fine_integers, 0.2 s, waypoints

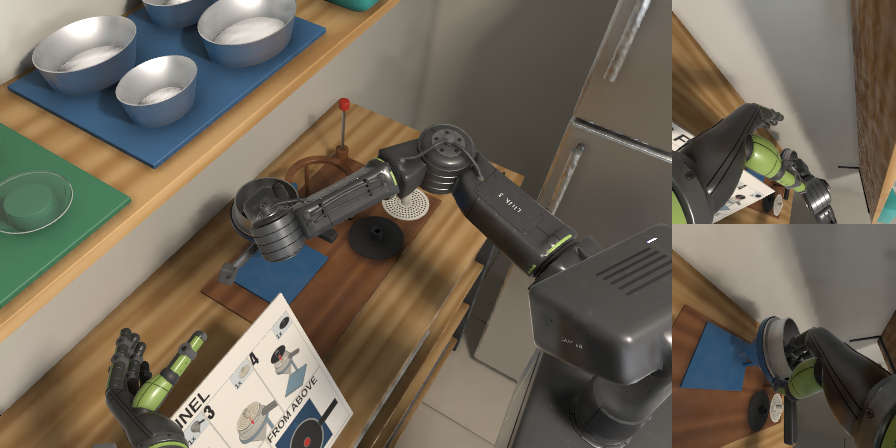R 575 -210 219, -9 -50 -86, 90 -41 15, 26, tips 15 26 124, 21 67 125, 4 67 125, -13 68 121, -27 69 109. L 528 140 385, 25 -96 11, -88 -18 43, 96, tips 15 12 123, 21 -106 124, 4 -106 125, -13 -107 122, -28 -104 102. Base. Camera 171 392 1060, 28 -59 -76, -89 -46 3
57521,-21024,21949,22988,14134,-4894,2620,1487,2589,12447,2076,6692,12528,445,6726,12547,-1279,6815,12125,-2726,6948,10939,52758,13976,38475,14178,-6525,11089,9600,1505,1196,12309,2111,-10565,12424,395,-10619,12530,-1256,-10690,12154,-2815,-10437,10222,0,0,0

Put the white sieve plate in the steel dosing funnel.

57595,-20909,24100,23092,14043,-4752,2608,1510,2528,12434,2119,6835,12528,448,6734,12544,-1288,6825,12122,-2705,6879,10923,52769,13946,38472,14180,-6536,11095,9600,1503,1195,12310,2112,-10562,12425,395,-10616,12531,-1257,-10692,12153,-2815,-10435,10223,-30,-33,-2
